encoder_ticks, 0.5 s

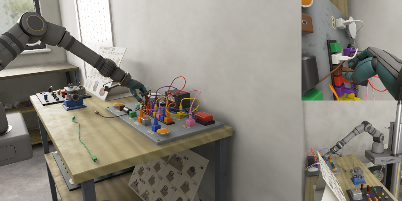R joints -34 50 -26 84 -55 7 43, 655 94 62, 27 -46 -85, 91 42 6, 11, tips 14 23 105, 13 56 105, 5 36 60. Torso joints 579. Base. Camera 137 -942 378, 45 85 -26, 87 -48 -6
1663,2622,1753,3008,1422,2123,2536,11,14,23,105,13,56,105,5,36,60,579,0,0,2048

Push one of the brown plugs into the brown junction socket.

1679,2599,1780,3010,1422,2142,2512,10,13,24,105,13,55,105,5,37,62,579,0,0,2048
